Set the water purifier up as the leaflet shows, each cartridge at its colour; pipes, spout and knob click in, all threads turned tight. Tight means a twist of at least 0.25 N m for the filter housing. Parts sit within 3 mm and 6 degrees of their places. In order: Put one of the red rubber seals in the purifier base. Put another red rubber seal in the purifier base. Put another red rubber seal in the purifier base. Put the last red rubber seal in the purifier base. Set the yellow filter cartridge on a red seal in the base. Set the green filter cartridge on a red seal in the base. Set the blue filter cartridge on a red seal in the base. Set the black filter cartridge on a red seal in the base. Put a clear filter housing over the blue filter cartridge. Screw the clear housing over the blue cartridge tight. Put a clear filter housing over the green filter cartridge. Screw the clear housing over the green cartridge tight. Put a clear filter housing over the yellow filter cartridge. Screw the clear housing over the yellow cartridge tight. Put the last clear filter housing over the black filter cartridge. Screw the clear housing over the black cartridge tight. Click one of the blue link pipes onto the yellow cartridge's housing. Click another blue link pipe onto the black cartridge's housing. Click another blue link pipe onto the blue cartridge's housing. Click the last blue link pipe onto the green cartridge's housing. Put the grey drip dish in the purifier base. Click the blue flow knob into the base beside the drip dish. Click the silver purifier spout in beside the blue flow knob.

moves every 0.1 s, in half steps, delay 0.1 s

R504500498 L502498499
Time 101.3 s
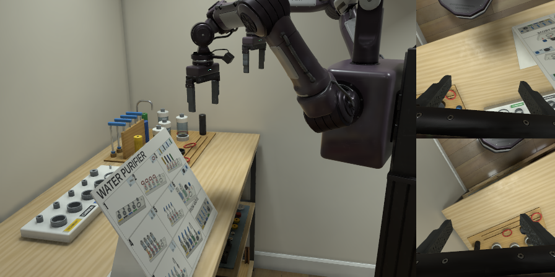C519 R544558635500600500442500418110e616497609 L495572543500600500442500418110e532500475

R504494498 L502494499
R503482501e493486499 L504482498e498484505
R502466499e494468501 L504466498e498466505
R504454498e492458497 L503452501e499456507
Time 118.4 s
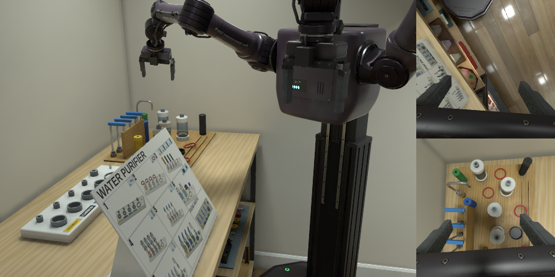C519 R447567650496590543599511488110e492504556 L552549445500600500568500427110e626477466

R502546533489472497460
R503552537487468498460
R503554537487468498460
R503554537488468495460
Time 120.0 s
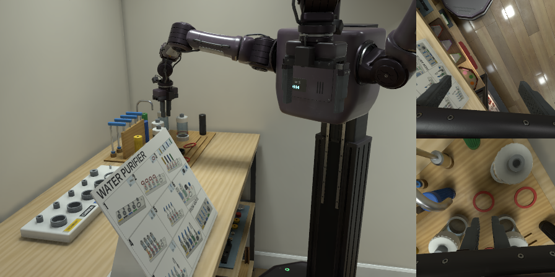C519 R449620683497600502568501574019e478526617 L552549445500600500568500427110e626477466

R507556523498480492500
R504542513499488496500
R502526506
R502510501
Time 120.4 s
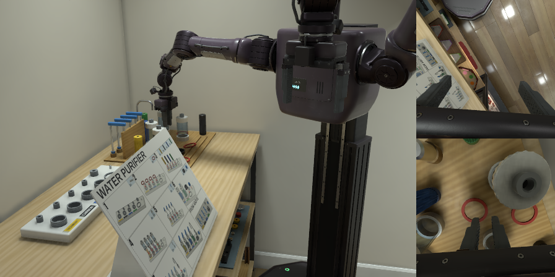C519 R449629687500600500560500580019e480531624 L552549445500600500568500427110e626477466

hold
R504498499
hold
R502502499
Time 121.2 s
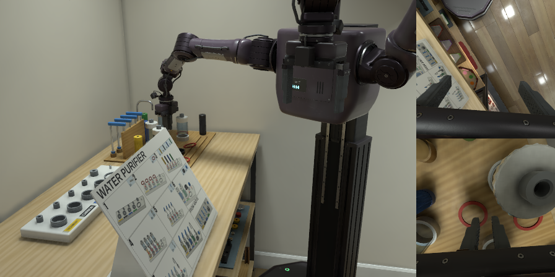C519 R449637687500600501560500580019e481535626 L552549445500600500568500427110e626477466

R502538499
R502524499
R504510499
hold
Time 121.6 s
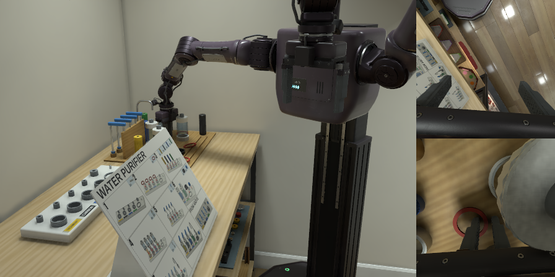C519 R449643687500600501560500580019e481537628 L552549445500600500568500427110e626477466

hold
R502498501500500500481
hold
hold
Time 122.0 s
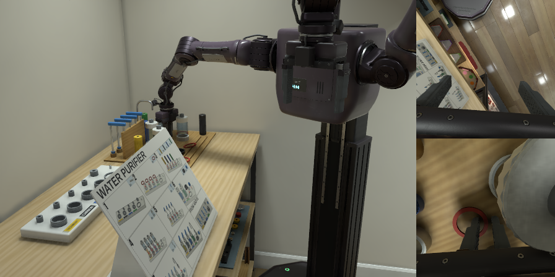C519 R450643687500600501560499580019e482537628 L552549445500600500568500427110e626477466

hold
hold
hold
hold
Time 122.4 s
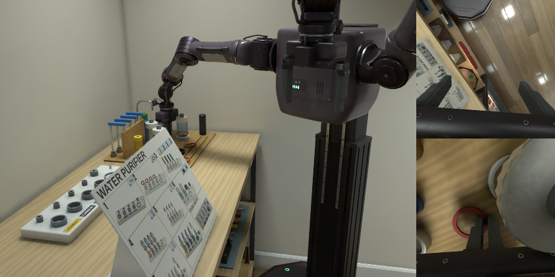C519 R449643687500600500560500580007e482537628 L552549445500600500568500427110e626477466

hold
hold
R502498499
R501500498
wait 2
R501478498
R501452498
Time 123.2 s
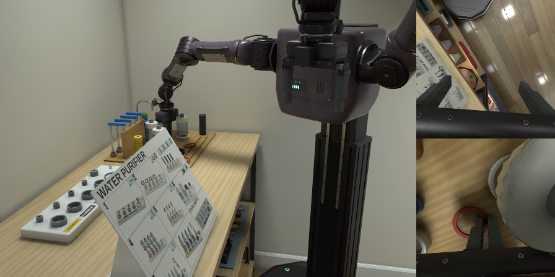C519 R449643687500600501560499580007e481537628 L552549445500600500568500427110e626477466

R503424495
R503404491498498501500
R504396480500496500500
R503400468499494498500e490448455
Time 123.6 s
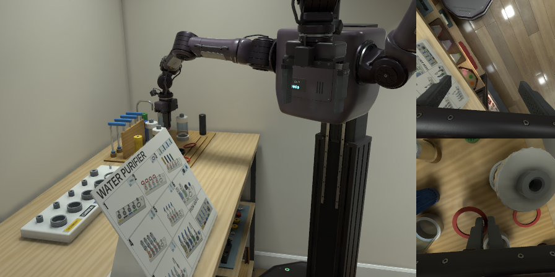C519 R449625685500600501559500581007e478528620 L552549445500600500568500427110e626477466

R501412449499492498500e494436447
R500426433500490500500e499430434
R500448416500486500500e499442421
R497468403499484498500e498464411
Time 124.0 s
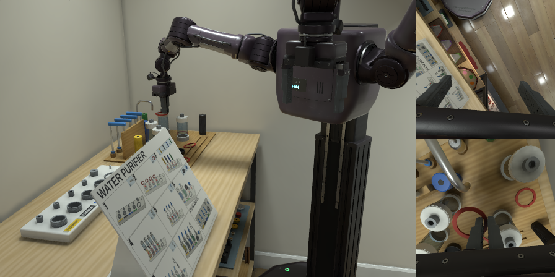C519 R449609675500600501555500584007e478517610 L552549445500600500568500427110e626477466

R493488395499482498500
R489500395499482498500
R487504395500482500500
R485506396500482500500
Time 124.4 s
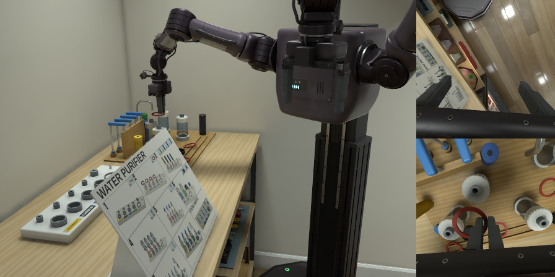C519 R447605653500600501543499590007e478512589 L552549445500600500568500427110e626477466

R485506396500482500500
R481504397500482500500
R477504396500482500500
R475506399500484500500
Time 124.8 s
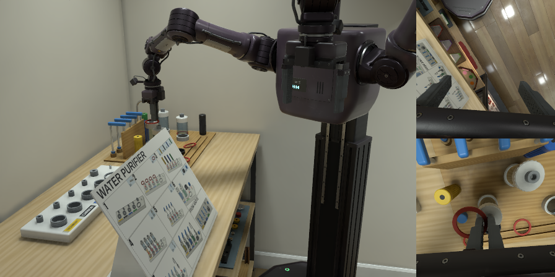C519 R442607627500600502529498596007e483512567 L552549445500600500568500427110e626477466

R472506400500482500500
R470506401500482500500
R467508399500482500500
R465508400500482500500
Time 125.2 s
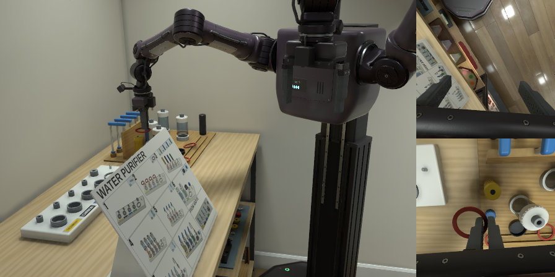C519 R435609604500600502515498599007e488513556 L552549445500600500568500427110e626477466

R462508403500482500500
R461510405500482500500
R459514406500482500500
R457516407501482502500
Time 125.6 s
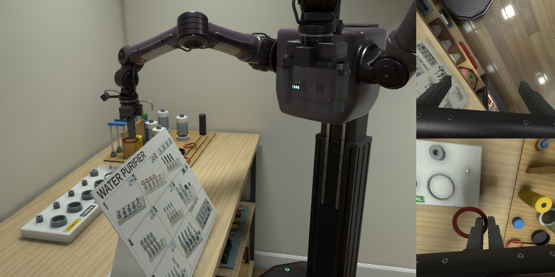C519 R426612583501600503501497600007e489516552 L552549445500600500568500427110e626477466

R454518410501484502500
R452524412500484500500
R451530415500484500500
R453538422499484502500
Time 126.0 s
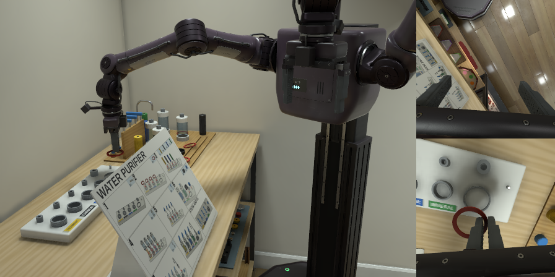C519 R416616565500600504490496599007e487521553 L552549445500600500568500427110e626477466

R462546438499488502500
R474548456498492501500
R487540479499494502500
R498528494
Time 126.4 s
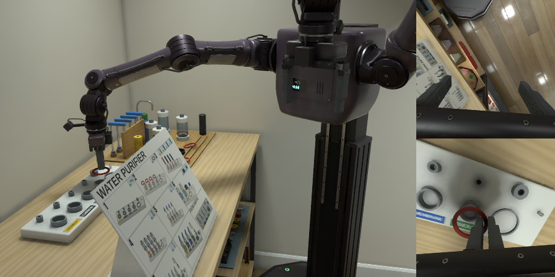C519 R407627550500600504480496598007e480535562 L552549445500600500568500427110e626477466

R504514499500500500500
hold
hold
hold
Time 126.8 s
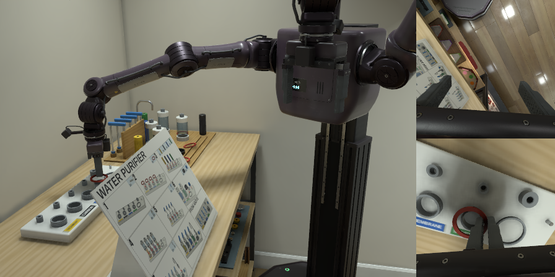C519 R406630549499600504480496598007e479537563 L552549445500600500568500427110e626477466

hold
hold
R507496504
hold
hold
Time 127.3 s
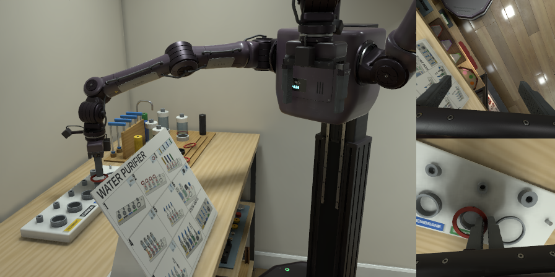C519 R406630550499600504480496598007e479537563 L552549445500600500568500427110e626477466

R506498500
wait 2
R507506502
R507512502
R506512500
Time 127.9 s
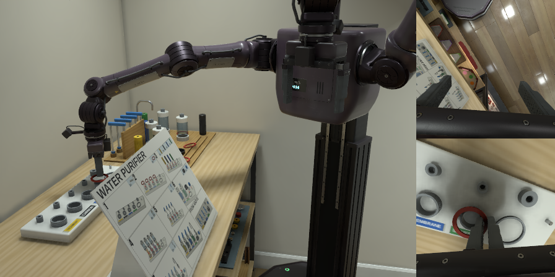C519 R407631550500600504480496598007e479538563 L552549445500600500568500427110e626477466

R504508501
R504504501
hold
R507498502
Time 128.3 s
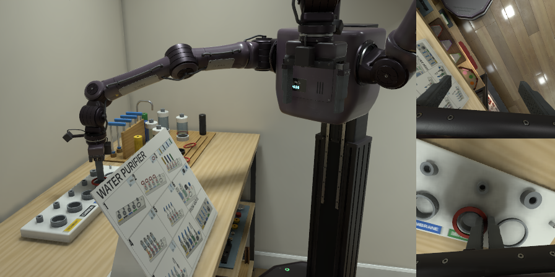C519 R407633549500600504480496598007e479539563 L552549445500600500568500427110e626477466

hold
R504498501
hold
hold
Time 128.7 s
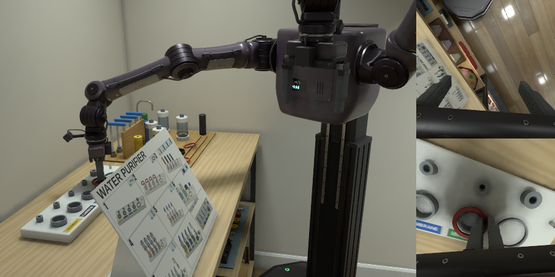C519 R407633550500600504480496598007e479539563 L552549445500600500568500427110e626477466

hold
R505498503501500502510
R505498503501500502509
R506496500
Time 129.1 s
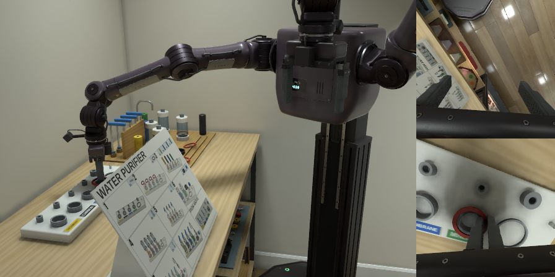C519 R407633550499600504480496598010e479538562 L552549445500600500568500427110e626477466

hold
hold
hold
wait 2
R506478506
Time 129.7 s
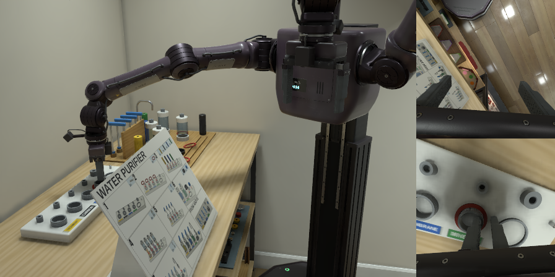C519 R407633550499600504480496598016e480538562 L552549445500600500568500427110e626477466

R512458517500498500500
R524450543499494498500
R537452572499490498500
R544456589498490501500
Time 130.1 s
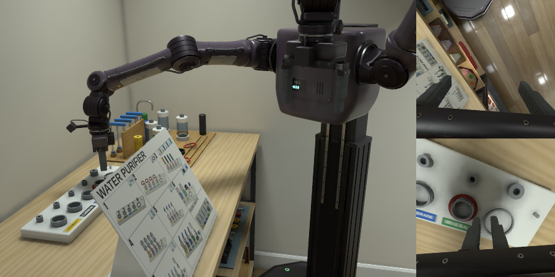C519 R411624559499600504476496597016e483529556 L552549445500600500568500427110e626477466

R546462595498488501500
R545470599500488500500
R543474600502488499503
R545476599499488498500
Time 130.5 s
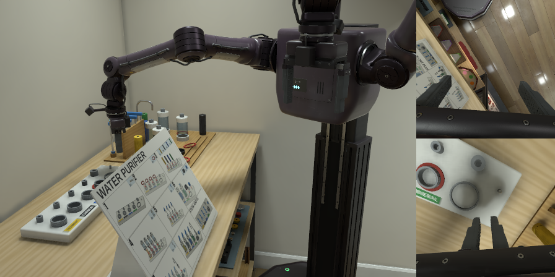C519 R420617581498600503467497594016e487524552 L552549445500600500568500427110e626477466

R545476599499488498500e493484517
R546478601500488500500e490472528
R546480603500488500500e488470535
R546480601499488498500
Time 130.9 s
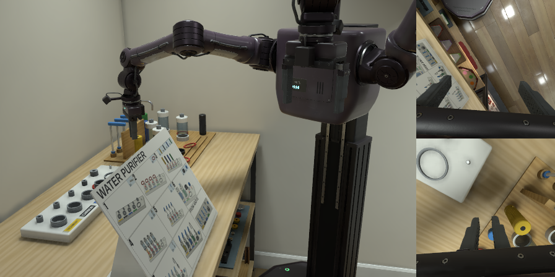C519 R430613603498600502458498591019e485518557 L552549445500600500568500427110e626477467

R545480599499488498500e483484541
R545482599500488500500e485478546
R546482601500488500500e482488551
R546482601500488500500e484486557
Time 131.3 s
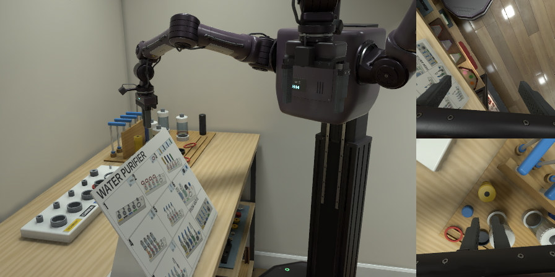C519 R439609625499600501450498587019e481515568 L552549445500600500568500427110e626477466

R546482601500488500500e486480565
R545482599500488500500e488486569
R547482601502488499500e493482573
R545482599501486498500e496486575
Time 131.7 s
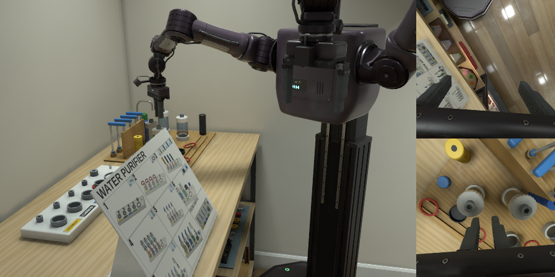C519 R449605648499600501442498581019e479511583 L552549445500600500568500427110e626477466

R545482599499488498500e497496578
R546482601500488500500e504490582
R546482601500488500500e509490585
R547488599500488500500e509504585
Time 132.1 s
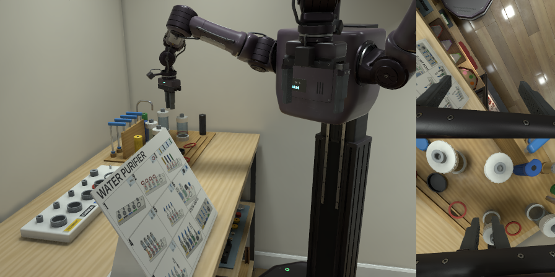C519 R457602667499600500435499576019e479509597 L552549445500600500568500427110e626477466

R547500599500488500500e517504589
R543524592500488500500e521514588
R537548581500490500500
R529572562500492500500
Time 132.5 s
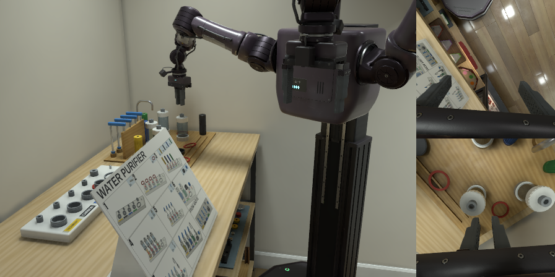C519 R468607690500600500428500569019e483513622 L552549445500600500568500427110e626477466

R519586542
R512586526502498501500
R508576512
R505554503
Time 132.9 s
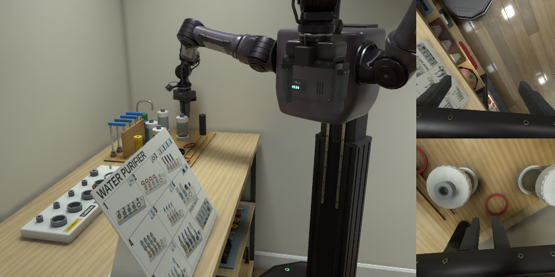C519 R470626697500600500426500568019e485523631 L552549445500600500568500427110e626477466

R502534501
R502516499
hold
R502498499
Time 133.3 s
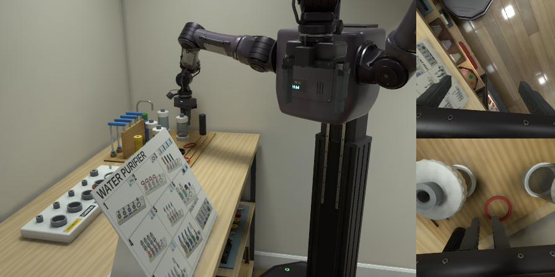C519 R470631697500600500426500568019e485525633 L552549445500600500568500427110e626477466

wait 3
R500498500
hold
hold
R502498499
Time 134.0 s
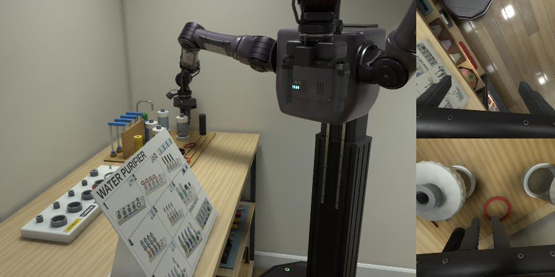C519 R470631697500600500426500568019e485525632 L552549445500600500568500427110e626477466

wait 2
R502514499
R502532499
R504544499
R502546501
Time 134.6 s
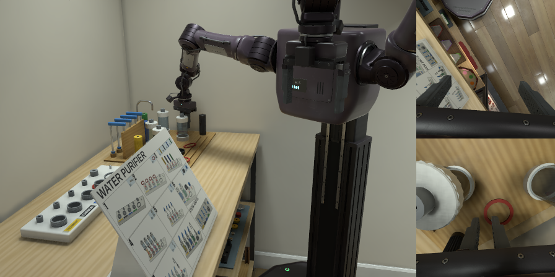C519 R470636697500600500426500568019e486526634 L552549445500600500568500427110e626477466

R502536501
R504522499
R502510499
hold
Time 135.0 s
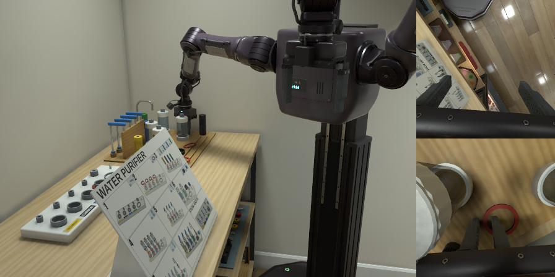C519 R470643697500600500426500568019e487530637 L552549445500600500568500427110e626477466

R502498499
R502498499500500500481
hold
hold
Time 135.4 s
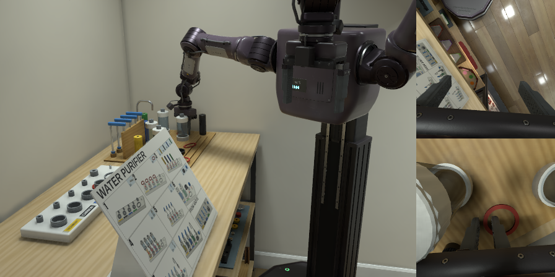C519 R470643697500600500426500568019e487530637 L552549445500600500568500427110e626477466

hold
hold
hold
hold
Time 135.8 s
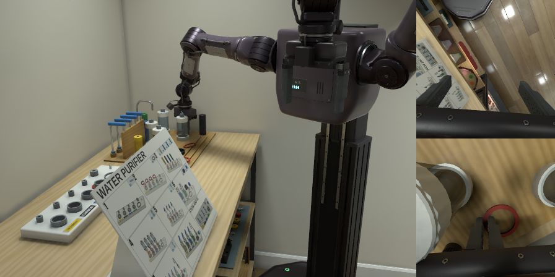C519 R470643697500600500426500568007e487530637 L552549445500600500568500427110e626477466

hold
R502476499
R502448499
R502420499
R503400497
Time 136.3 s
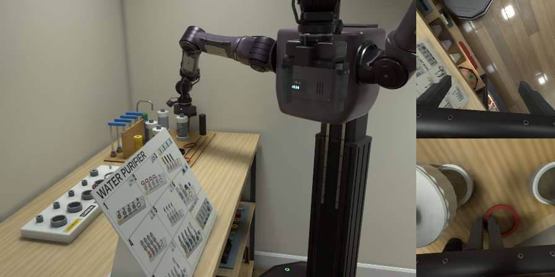C519 R470638697500600500426500568007e486528634 L552549445500600500568500427110e626477466

R498392486
R491396471e492448459
R483410451
R476426430
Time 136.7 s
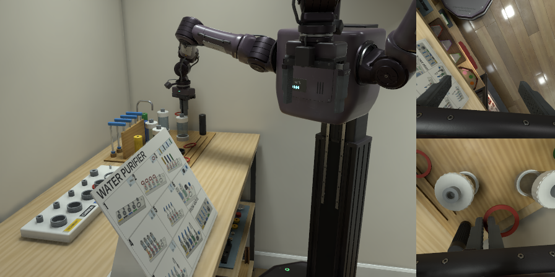C519 R468613692500600501426499568007e483514622 L552549445500600500568500427110e626477466

R470450415498498499500
R464468402
R463484398
R462492397
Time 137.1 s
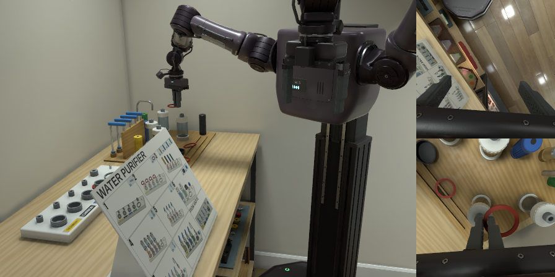C519 R461604676500600500426500567007e481509608 L552549445500600500568500427110e626477466

R464496396
R465496398
R463496398499500498500
R462494397
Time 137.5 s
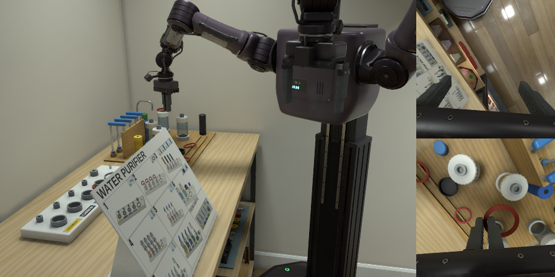C519 R453603653500600500426500567007e481505589 L552549445500600500568500427110e626477467

R462494397e519482440
R462496397498500501500e521484445
R462496397e520490450
R463496398
